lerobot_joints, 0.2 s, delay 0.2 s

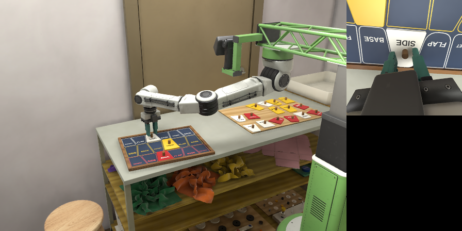R joints -92 78 82 56 -76 -90 -152, 639 537 42, 0 0 -100, -15 99 0, 33. Torso joints 365. Base. Camera -736 1030 762, 84 -38 -39, -42 -91 -3
{"j1.pos": -91.5, "j2.pos": 78.2, "j3.pos": 81.7, "j4.pos": 56.0, "j5.pos": -75.8, "j6.pos": -90.2, "j7.pos": -152.0, "grip.pos": 35, "t1.pos": 364.7, "forward.pos": 0.0, "left.pos": 0.0, "turn_left.pos": 0.0}

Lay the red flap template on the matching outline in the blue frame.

{"j1.pos": -93.3, "j2.pos": 79.9, "j3.pos": 81.6, "j4.pos": 68.4, "j5.pos": -77.6, "j6.pos": -93.9, "j7.pos": -151.9, "grip.pos": 35, "t1.pos": 365.2, "forward.pos": 0.2, "left.pos": -0.1, "turn_left.pos": 0.0}
